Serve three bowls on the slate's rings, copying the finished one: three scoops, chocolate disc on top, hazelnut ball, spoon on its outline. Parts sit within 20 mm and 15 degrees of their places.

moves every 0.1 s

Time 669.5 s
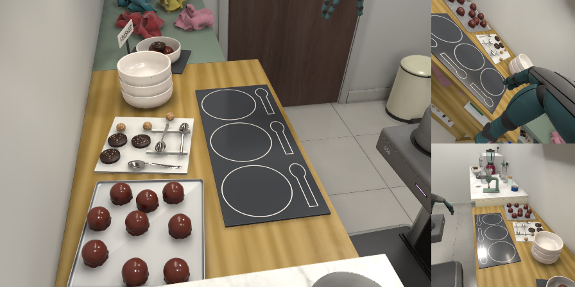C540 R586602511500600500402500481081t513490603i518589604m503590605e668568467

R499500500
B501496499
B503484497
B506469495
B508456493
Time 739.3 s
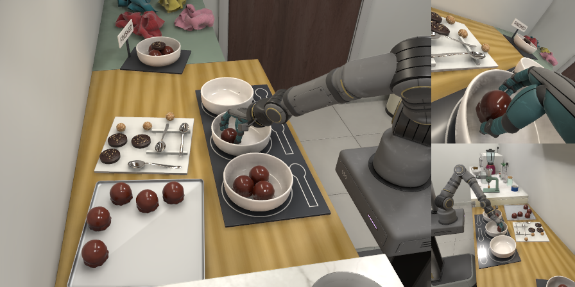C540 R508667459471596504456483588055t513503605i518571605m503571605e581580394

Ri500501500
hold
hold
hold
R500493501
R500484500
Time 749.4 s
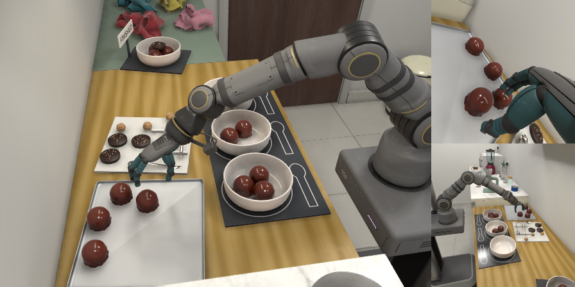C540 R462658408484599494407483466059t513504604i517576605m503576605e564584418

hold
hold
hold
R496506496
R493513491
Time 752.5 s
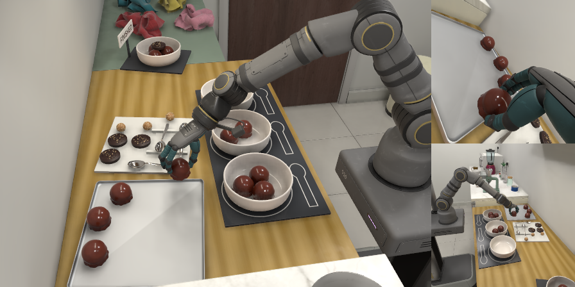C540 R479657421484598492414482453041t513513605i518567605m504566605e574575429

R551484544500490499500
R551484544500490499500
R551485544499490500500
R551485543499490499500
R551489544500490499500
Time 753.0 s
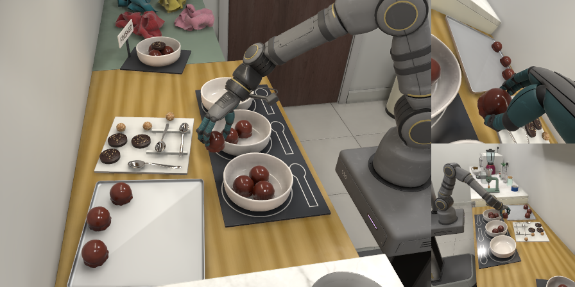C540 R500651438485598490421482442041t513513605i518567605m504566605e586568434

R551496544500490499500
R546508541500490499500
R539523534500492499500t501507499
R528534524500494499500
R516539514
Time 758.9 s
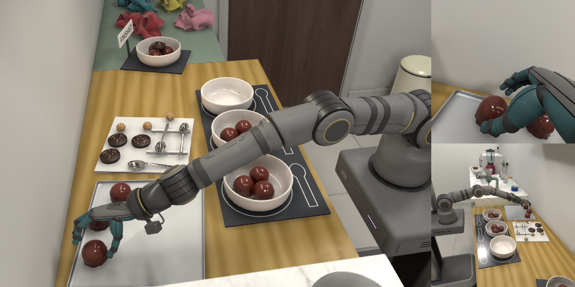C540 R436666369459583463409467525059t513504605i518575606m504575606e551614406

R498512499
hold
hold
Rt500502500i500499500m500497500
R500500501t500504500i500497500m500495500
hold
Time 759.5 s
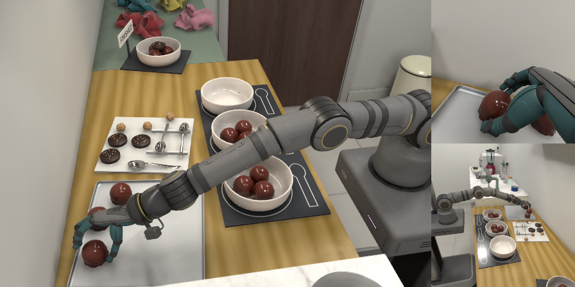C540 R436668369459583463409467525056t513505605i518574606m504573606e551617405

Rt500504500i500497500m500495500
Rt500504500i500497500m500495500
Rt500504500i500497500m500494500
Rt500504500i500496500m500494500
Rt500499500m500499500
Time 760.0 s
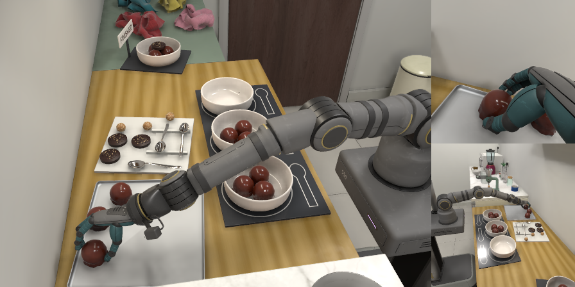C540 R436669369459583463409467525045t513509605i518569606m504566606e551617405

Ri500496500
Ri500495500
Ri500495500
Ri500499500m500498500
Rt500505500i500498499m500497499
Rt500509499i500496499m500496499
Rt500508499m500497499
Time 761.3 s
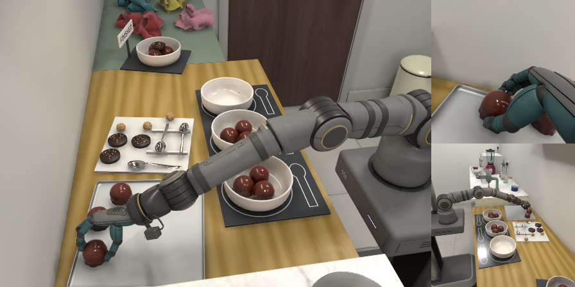C540 R436669369459583463409467525041t513510604i518564605m504564605e551617405

R500490501
R501481503
R506471513500501500500
R512467524500502499500
R520470540501504499500
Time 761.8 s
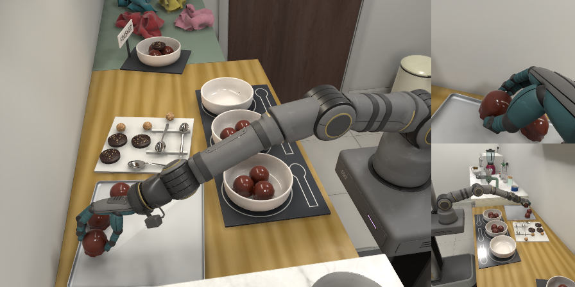C540 R437661372459583463409467526041t513511604i518564605m504564605e552609407

R525477554501505498500
R529484564502507498500
R531489569501507497500e526461495
R531492569501507497500e523468499
R531494569501507497500e520472506
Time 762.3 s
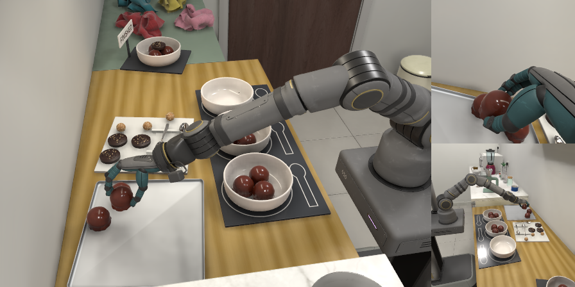C540 R448654396458585468411469533041t513511604i518564605m504564605e563590404

R531496568502507498500e518475510
R531496567502507498500e516477513
R531496567502507498500
R531496567501507497500
R531496567501506497500
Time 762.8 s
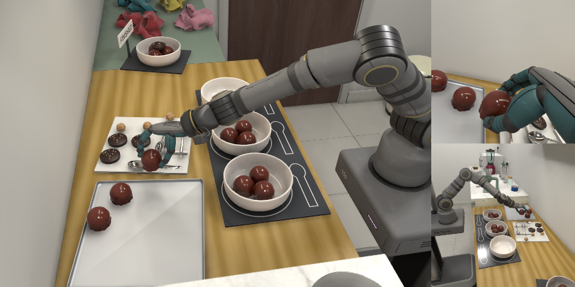C540 R461653424458587474414470541041t513511604i518564605m504564605e569581409

R531496568501506497500
R531496567501506497500
R531496566501507497500
R530496566501507497500
R530496566501507497500
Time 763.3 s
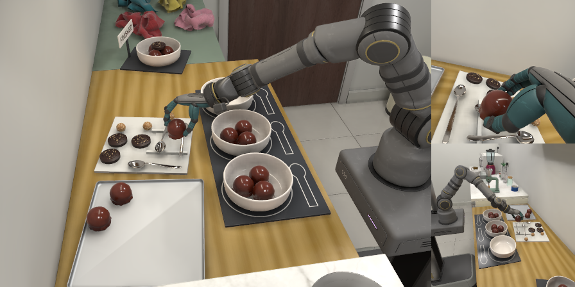C540 R474651451459589479417473548041t513511604i518564605m504564605e573575418

R530496567501506497500
R530496566501506497500
R531496566501506497500
R531496566501507498500
R530498567501507498500
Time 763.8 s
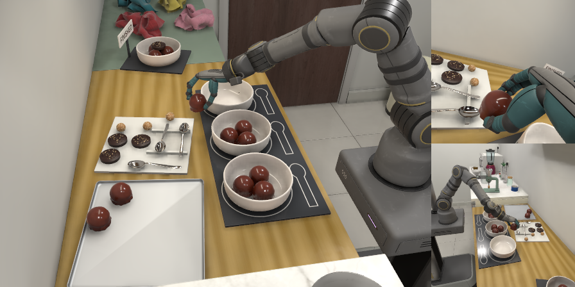C540 R487650479461590483420476555041t513511604i518564605m504564605e575574427

R530503566501507497500
R528513562501506497500t502506500i499496499
R525523555501506497500
R518533540
R511538524
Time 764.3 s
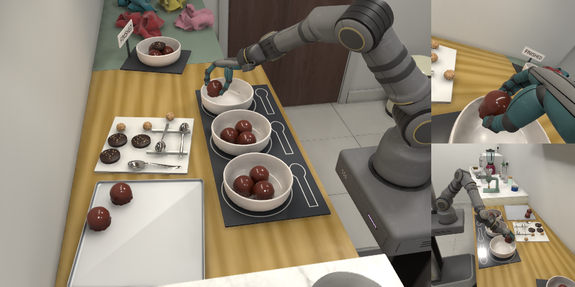C540 R498656503463592487425478562041t514510604i517564605m503564605e570579436

R505534511501501500500
R502527504t499507499m500498500
R500517501
R500509500t499505500i500497500m500499500
R499504500t500501500i500499500m500499500
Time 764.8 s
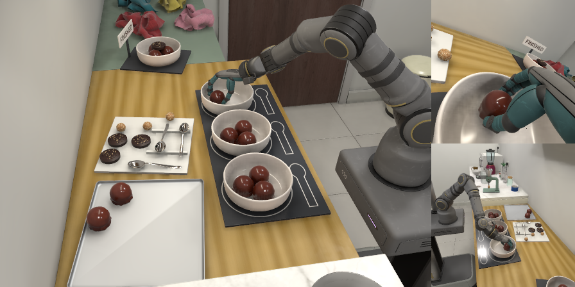C540 R500666506463592488425477562041t513511604i517564605m503564605e565585439

Rt501499500i500501500m500500499
Rt501499500m500501500
Rt501498500i500502500m500502500
R500500500t500498500i500503500m500503500
Rt500495500i500506500m500506500
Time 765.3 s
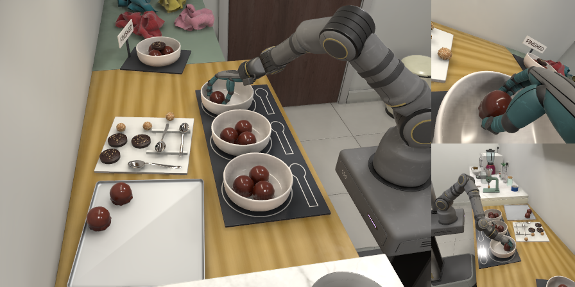C540 R500667506463592489425477562045t514508604i517566605m503566605e565585439

Rt499497500i500506500m500506500
Rt499499500
Rt499501500
hold
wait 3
R500491500
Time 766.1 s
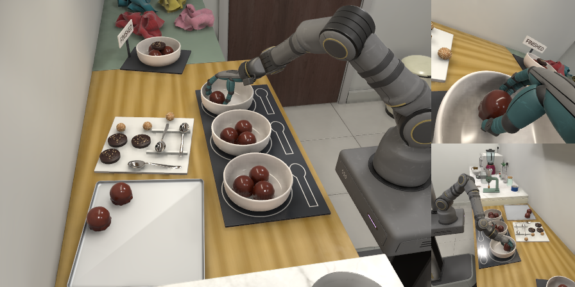C540 R500667506463592489425477562053t513506604i517572605m503572605e565585439

R499481499
R496468493500499500500
R491461484501497499500
R482463468502492498500
R473472454504488497500t500498500i500503500m500503500
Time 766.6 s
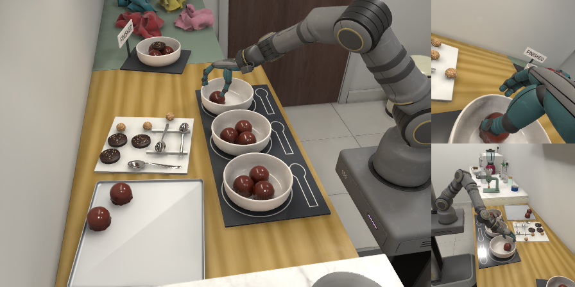C540 R497655502464592488423477559053t513506604i517572605m503572605e570579436

R466484443504486496500t500497500
R463494438505485496500
R462501436505485496500
R462504436506485496500
R462506436505485497500e490508478
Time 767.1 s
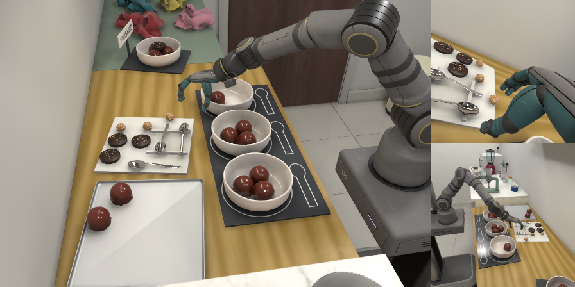C540 R481652474473595488410479539058t513504604i517574605m503575605e571577427

R463506436506484497500
R463506436506484497500
R463506436506485498500
R463506436506485498500
R463506436506485498500
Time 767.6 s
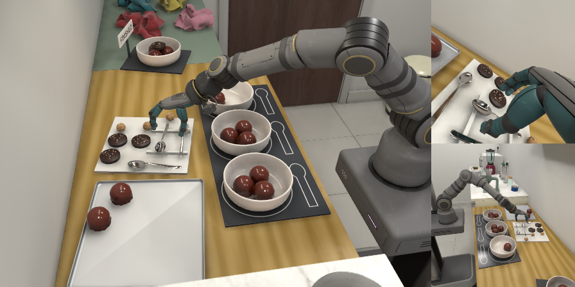C540 R466655448479597491403480516058t513504604i517574605m503575605e565582419

R463505436506485498500
R463506436506485499500
R463506437506485500500
R465505439506485500500e482535482
R470504448505487500500e484534486
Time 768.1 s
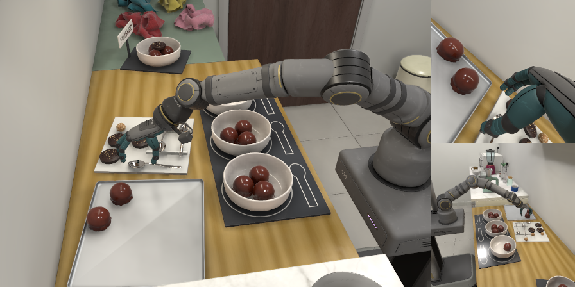C540 R452657425482598496402482496058t513504604i517574605m503575605e558594411

R477504458504490500500
R486503474502494500500
R493501487
hold
hold
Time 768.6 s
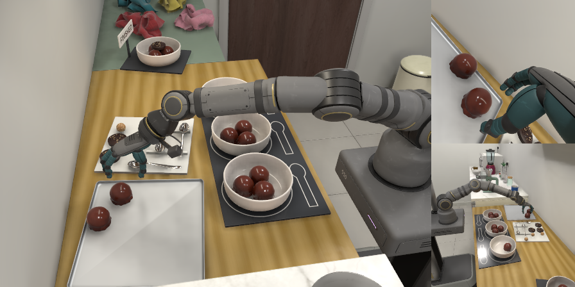C540 R445658414483598497403482486058t513504604i517574605m503575605e554602408

hold
R496506496
R493513492
R491521488
R491524488
R493523491
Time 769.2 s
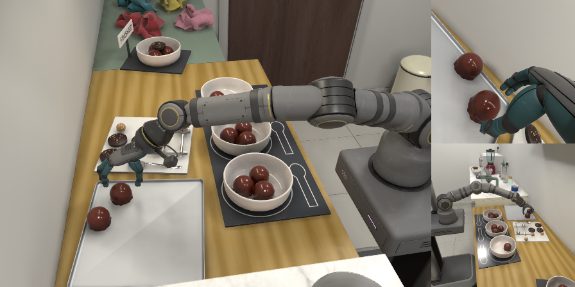C540 R443663411483598497403482486058t513504604i517574605m503575605e552607408

R496518495
R498511498
R500505500
hold
Rt500503500i500497500m500497500
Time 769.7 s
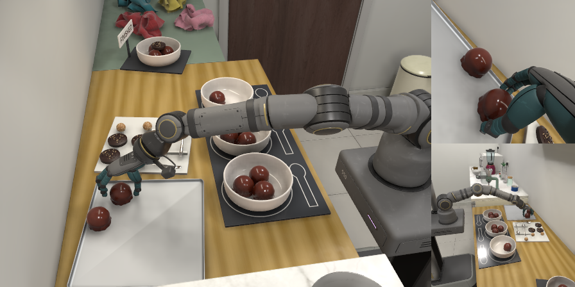C540 R442669409482598497403482486058t513504604i517574605m503575605e551610408

Rt500505500i500494500m500495500
R500500500t500505500m500495500
Rt500505500i500495500m500495500
Rt500505500i500495500m500495500
Ri500495500m500495500
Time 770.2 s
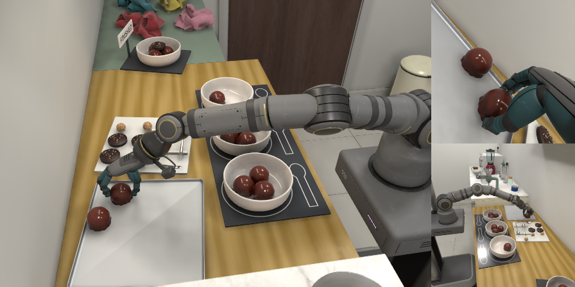C540 R442669409482598497403482486046t513509605i517568605m503568605e551610408

Rt499499500i501500500m500495500
Rt500502500i500499500m500501500
Rt500507500i500497500m501500500
Rt500509500i500496500
Ri500495500m500498500
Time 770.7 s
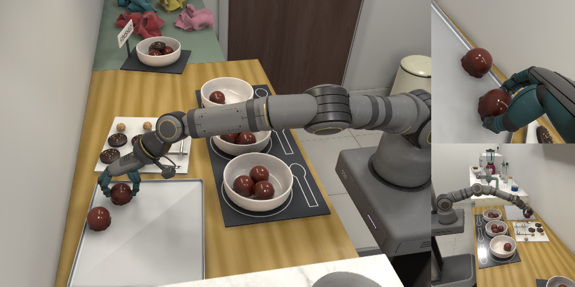C540 R442669409482598497403482486044t513510605i518567605m504567605e551610408

Rm500497499
Ri500494499m499496499
Rt501506499
Rt501507499
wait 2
R501491502
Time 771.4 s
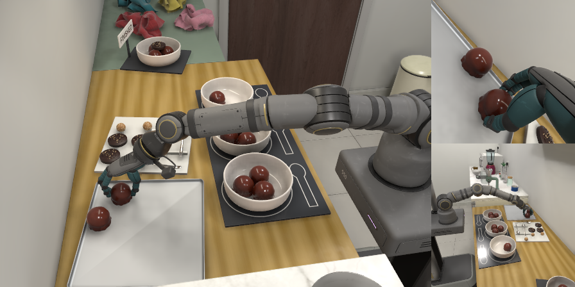C540 R442669409482598497403482486041t513511605i518565605m503565605e551610408

R503483505
R509476516500501500500
R517475528500503500500
R526477542500505500500e517461503
R533482551500506500500e519459507
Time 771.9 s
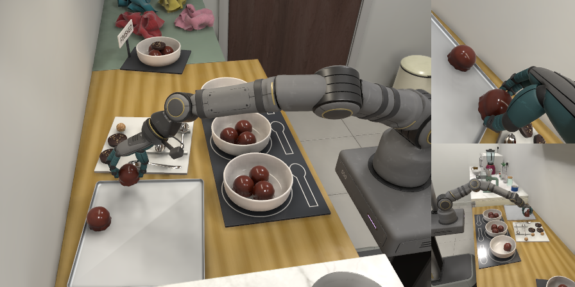C540 R446661417482598498402482488041t513512605i518565605m503565605e555601409

R538487557500506499500
R539490560500507499500
R539492560500507499500
R539493560500507500500
R539494560500507500500
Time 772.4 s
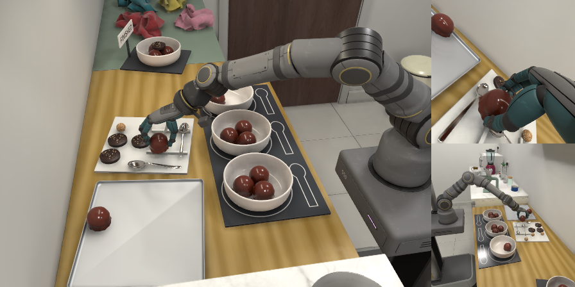C540 R464656443482598499402482499041t513512605i518565605m503565605e563586416

R539493561500507499500e516480519
R539493561500507499500e514484517
R538493560500507499500
R538493560500507500500
R538493560500507500500
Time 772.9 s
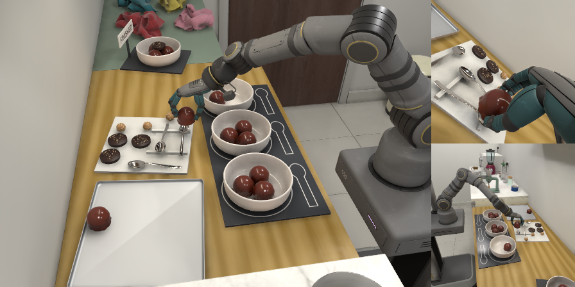C540 R478654465482598501402482508041t513512605i518565605m503565605e569579424

R539493560500507500500
R539493560500507499500
R538493560500507499500
R538494560500507499500
R538497560500507500500
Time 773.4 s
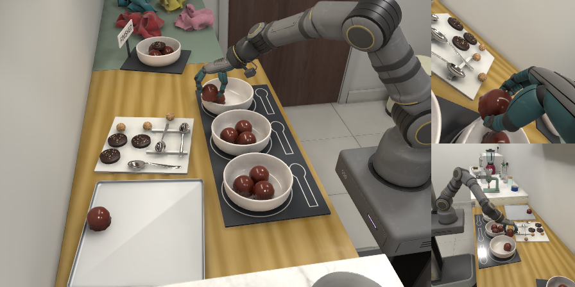C540 R496651493483598503403482518041t513512605i518565605m503565605e573576432

R538501559500507500500e497506522
R535511556500507500500
R531522549501506500500
R522532535
R513537521
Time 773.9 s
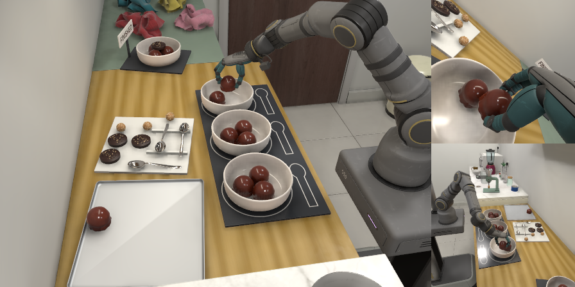C540 R509658513483598504405482526041t513512605i518565605m503565605e570580442

R506533509500501500500
R502526503
R501516501
R500508500t501505500i499497500m501499500
R500504500t500502500i500499500m500499500
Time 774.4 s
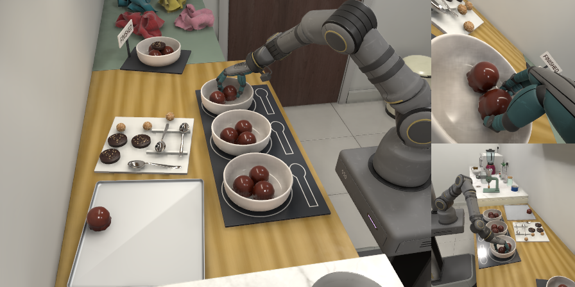C540 R510667514483598504405482526041t513511605i518565605m503565605e567585446

Rt500499500i500501500m500501500
Rt500499500i500501500m500501500
Rt500498500i500502500m500502500
Rt500497500i500502500m500503500
Rt500496500i500505500m500505500
hold
Rm500503500
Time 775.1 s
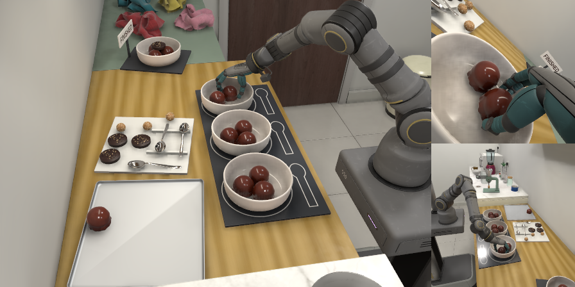C540 R510667514483598505405482526051t513507605i518571605m503570605e567585446

hold
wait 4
R500491499m500501500
R499481498
R496468494500499500500
R491461486501498500500
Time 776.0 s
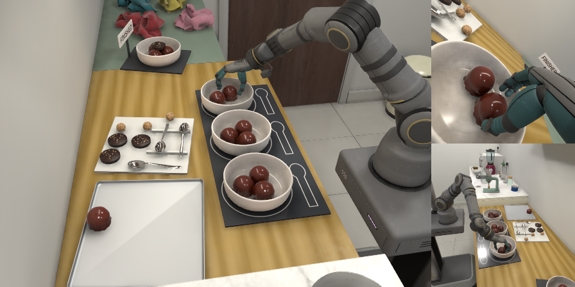C540 R510662514483598505405482526053t513506605i518572605m503572605e569583444

R482463471502495501500
R475470457503492503500t500498500i500503500m500503500
R468481446504490503500e509486474
R465491440504489504500
R463498438504488504500
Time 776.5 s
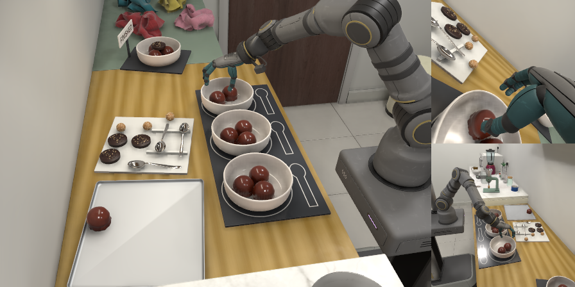C540 R499651497479598507404478515057t513505605i518574605m503575605e574576435

R463502438503488504500
R464502439503488504500
R464503438503489504500
R464503438503489504500
R463503438503489504500
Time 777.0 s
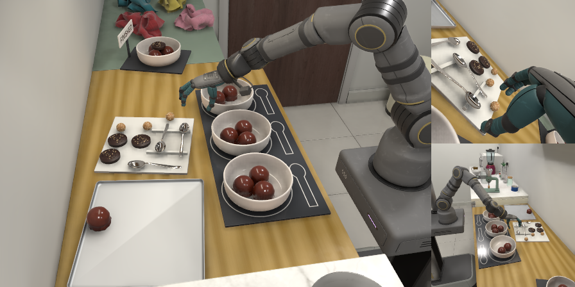C540 R484652472472596508404472498058t513504605i518575605m503575605e574575428

R463503439503488504500
R463503438503488505500
R464503438503489505500
R464504438502489505500
R464503439502489505500
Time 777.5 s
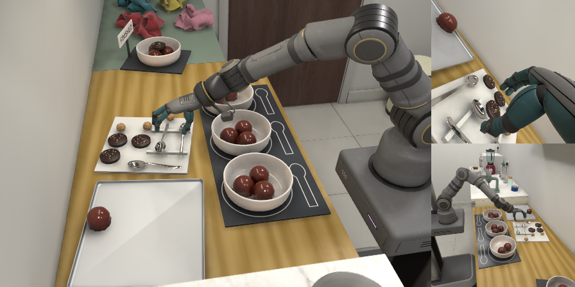C540 R470653449466594507407468483058t513504605i518575605m503575605e569578422

R463503439502488505500
R464503439502489505500
R464503439502489506500
R464503439501489506500
R464503440501489506500
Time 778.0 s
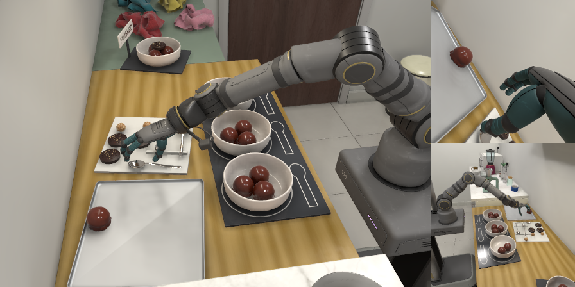C540 R453655421458591504414461466058t513504605i518575605m503575605e562587415

R464503440501489505500
R465503442501489505500
R470502451501490505500
R477502462501492504500
R486500476
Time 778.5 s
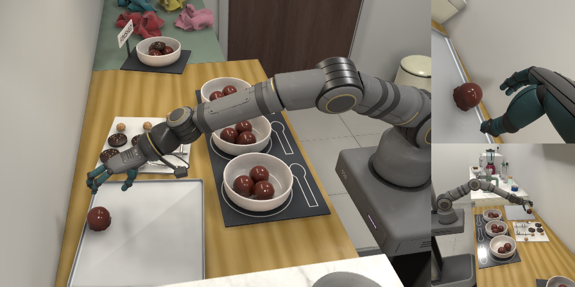C540 R439656399452588499423457453058t513504605i518575605m503575605e554600411

R493500488
hold
hold
hold
R496507496
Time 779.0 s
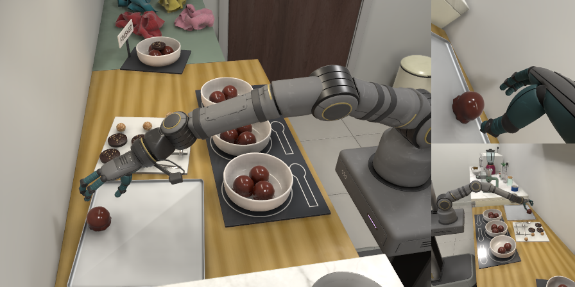C540 R437656395451587498424456452058t513504605i518575605m503575605e553603411

R493514492
R490523488499500500500
R490526488
R493525492
R496520496t500502500i500497500m500497500
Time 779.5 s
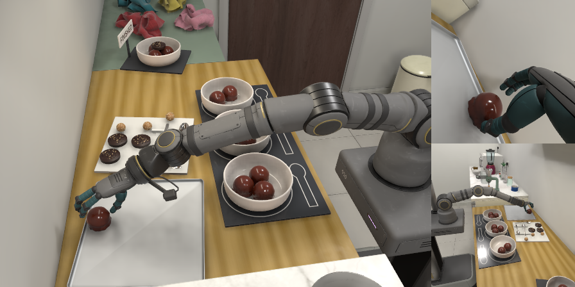C540 R434665391451587497424456452058t513504605i518575605m503575605e550612410

R498512498500500501500t500504500i500495500m500495500
R499506499i500495500
R500502500t500504500i500495500m500495500
Rt500504500i500495500m500495500
Rt500504500i500495500m500495500
